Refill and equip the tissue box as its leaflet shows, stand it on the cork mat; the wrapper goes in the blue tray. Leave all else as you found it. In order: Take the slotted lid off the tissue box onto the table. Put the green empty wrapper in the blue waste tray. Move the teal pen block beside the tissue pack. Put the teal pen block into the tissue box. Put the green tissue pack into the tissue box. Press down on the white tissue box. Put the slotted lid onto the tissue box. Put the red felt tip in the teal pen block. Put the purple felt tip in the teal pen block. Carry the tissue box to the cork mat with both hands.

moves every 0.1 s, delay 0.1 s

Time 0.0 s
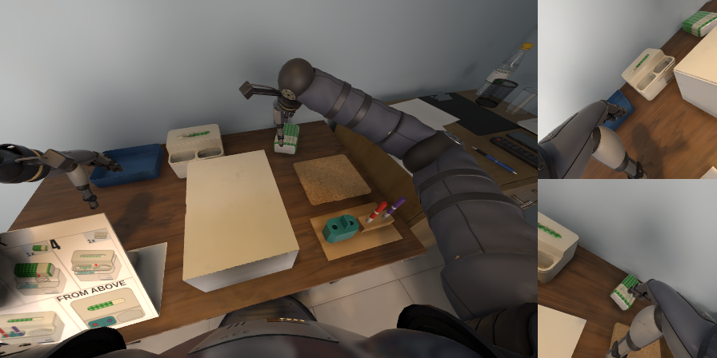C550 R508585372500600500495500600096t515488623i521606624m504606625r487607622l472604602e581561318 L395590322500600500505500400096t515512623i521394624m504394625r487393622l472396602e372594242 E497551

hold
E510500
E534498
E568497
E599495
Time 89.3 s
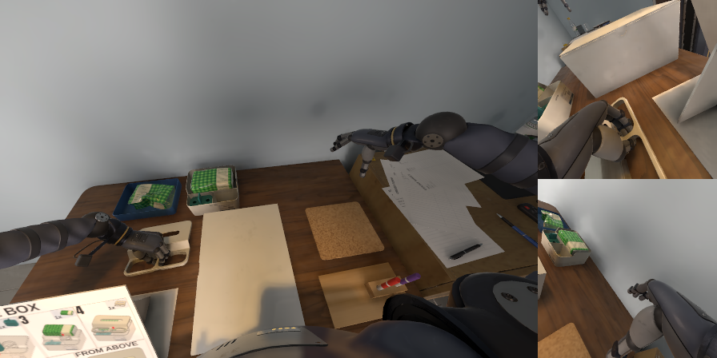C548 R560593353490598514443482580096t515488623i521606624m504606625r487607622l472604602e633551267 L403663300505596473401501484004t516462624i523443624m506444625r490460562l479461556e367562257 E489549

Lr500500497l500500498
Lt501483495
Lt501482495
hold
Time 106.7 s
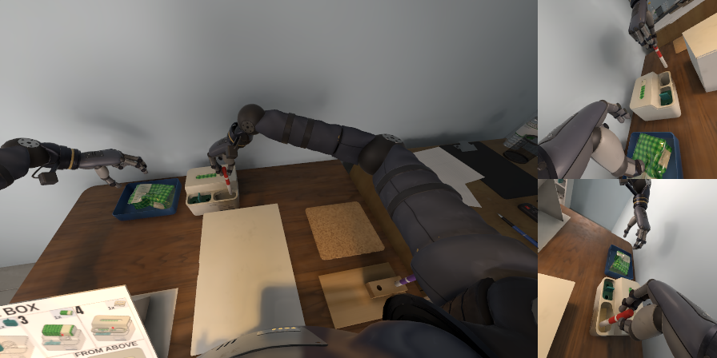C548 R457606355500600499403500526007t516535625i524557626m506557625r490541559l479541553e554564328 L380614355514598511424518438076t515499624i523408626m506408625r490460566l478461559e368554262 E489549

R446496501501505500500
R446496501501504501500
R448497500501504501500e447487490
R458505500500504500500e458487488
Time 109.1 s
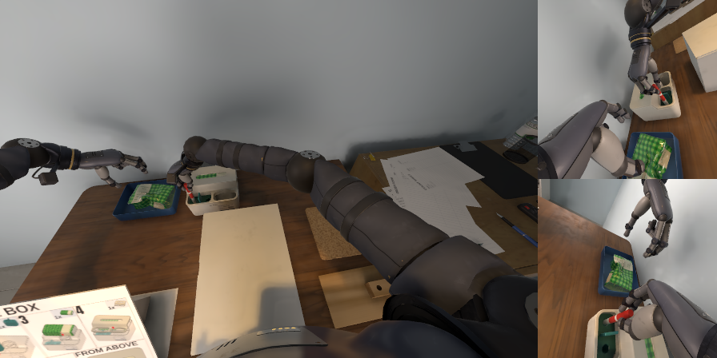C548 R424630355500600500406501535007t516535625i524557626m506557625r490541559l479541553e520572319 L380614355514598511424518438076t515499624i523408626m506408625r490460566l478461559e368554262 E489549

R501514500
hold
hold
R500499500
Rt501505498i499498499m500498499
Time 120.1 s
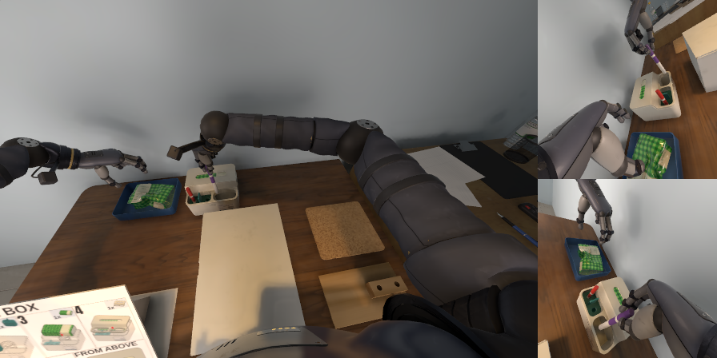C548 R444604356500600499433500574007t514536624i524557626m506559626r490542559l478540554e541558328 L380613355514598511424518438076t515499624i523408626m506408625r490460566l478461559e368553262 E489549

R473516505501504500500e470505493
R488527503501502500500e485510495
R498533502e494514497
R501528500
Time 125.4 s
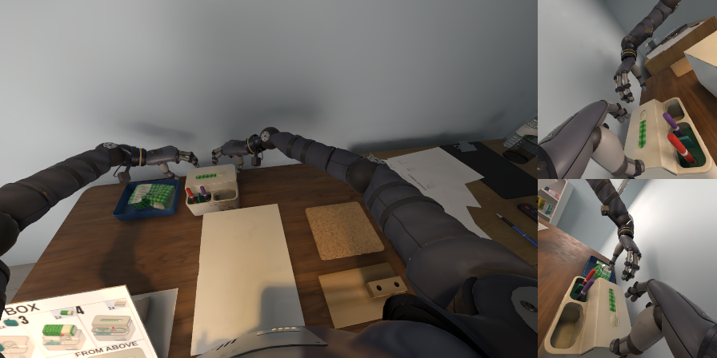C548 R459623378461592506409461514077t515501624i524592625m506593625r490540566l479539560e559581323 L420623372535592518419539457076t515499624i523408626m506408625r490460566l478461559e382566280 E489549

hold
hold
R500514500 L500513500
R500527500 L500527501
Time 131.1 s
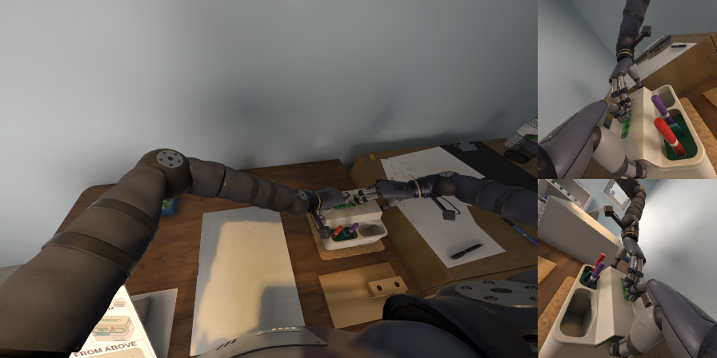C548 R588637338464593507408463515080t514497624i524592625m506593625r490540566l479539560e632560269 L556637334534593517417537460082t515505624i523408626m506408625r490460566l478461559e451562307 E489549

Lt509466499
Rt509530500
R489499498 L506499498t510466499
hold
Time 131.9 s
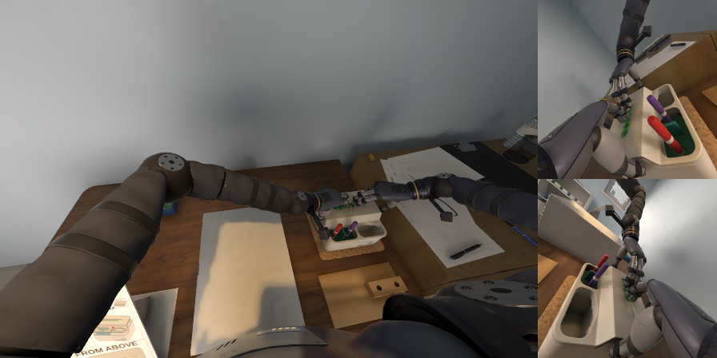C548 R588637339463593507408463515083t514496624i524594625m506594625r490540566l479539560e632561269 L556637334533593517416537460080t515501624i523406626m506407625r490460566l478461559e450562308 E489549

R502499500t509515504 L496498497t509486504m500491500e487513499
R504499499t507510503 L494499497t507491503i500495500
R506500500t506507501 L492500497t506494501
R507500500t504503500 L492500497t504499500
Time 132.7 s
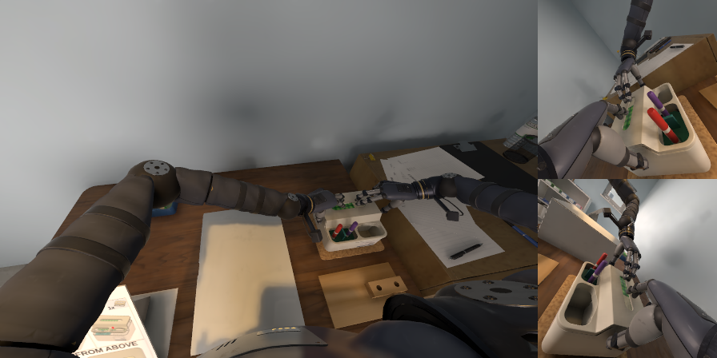C548 R592637339461592507409461515089t520498626i524602625m506602625r490540566l479539560e632562270 L552637333535592517417539459090t519502626i524397625m507398625r490460566l478461559e443566308 E489549

Rt496493498
Rt498496499 Lt498503499
R500487500 L499487500
R501464500 L499465500e494476504
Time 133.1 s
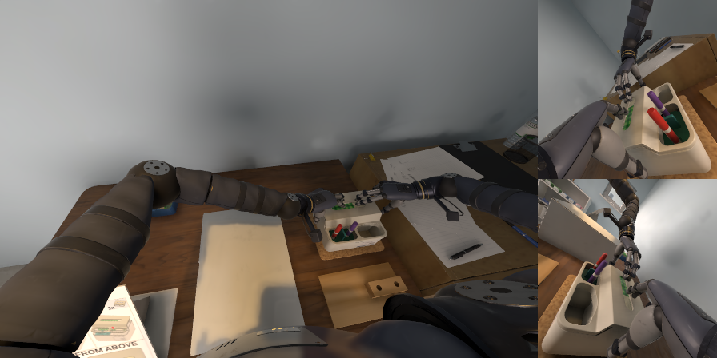C548 R592635339461592507409461515096t515491624i524602625m506602625r490540566l479539560e632561269 L551635333535592517417539459096t515508624i524397625m507398625r490460566l478461559e443565308 E489549

R504448500 L495449499e485471503
R509446501 L489447497e481470502
R519452503 L480451496e474470500
R530459505 L469459495500500500500e466468496
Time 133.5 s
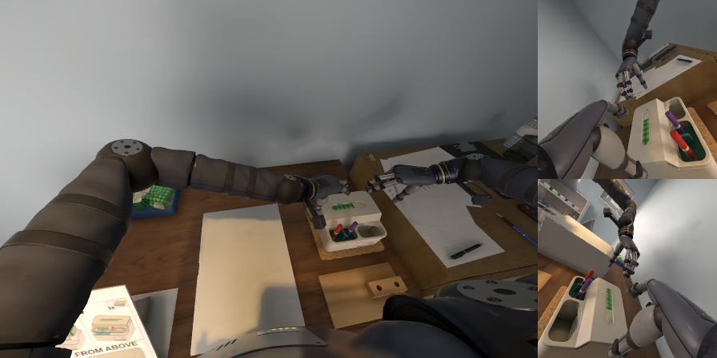C548 R595615340462592507409461515096t515491624i524602625m506603625r490540566l479539560e634550266 L548615333535592517418539459096t515509624i524397625m507398625r490460566l478461559e437554309 E489549

R530469505 L471469497
R515488501 L485487497
R503498500 L497497499
hold
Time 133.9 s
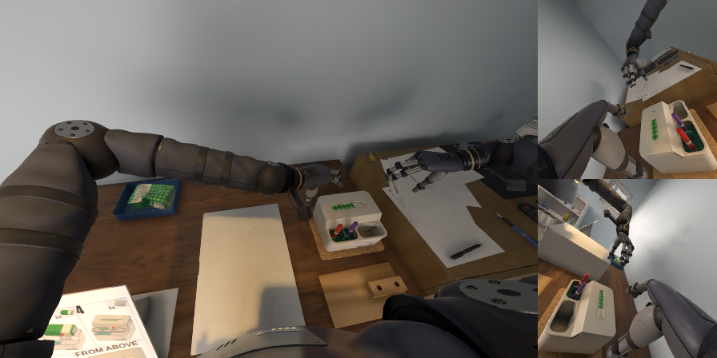C548 R604606341461592507409461515096t515491624i524602625m506603625r490540566l479539560e634548264 L539605331535592518418539459096t515509624i524397625m507398625r490460566l478461559e426545307 E489549

hold
hold
hold
R499499500
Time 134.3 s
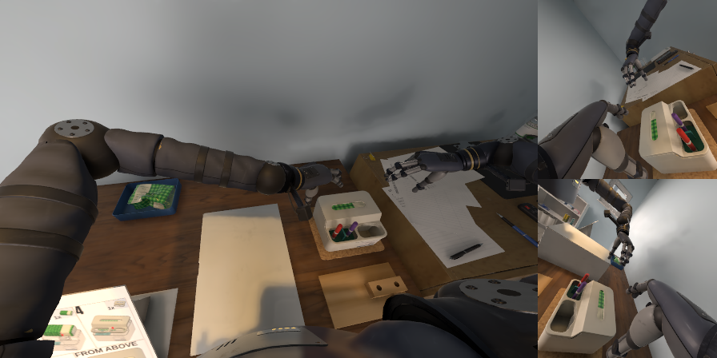C548 R604606341461592507409461515096t515491624i524602625m506603625r490540566l479539560e634548264 L539606331535592517418539459096t515509624i524397625m507398625r490460566l478461559e426545307 E489549

hold
hold
hold
hold
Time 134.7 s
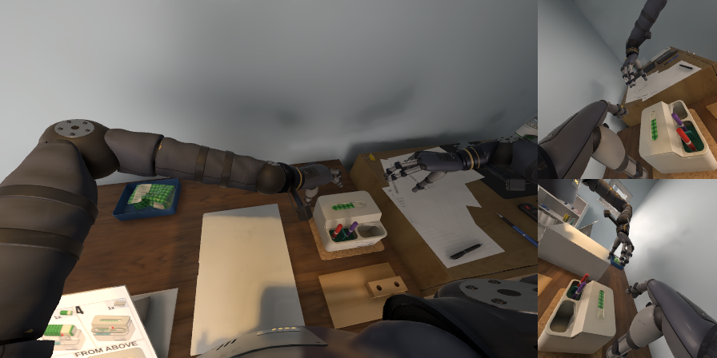C548 R604606341461592507409461515096t515491624i524602625m506603625r490540566l479539560e634548264 L539606331535592517418539459096t515509624i524397625m507398625r490460566l478461559e426545307 E489549

hold
hold
hold
hold
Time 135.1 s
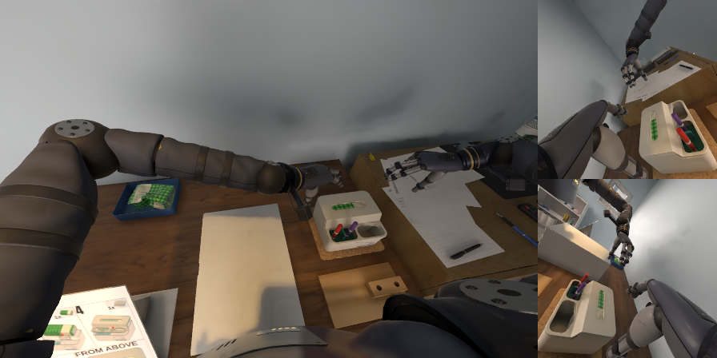C548 R604606341461592507409461515096t515491624i524602625m506603625r490540566l479539560e634548264 L539606331535592517418539459096t515509624i524397625m507398625r490460566l478461559e426545307 E489549

done
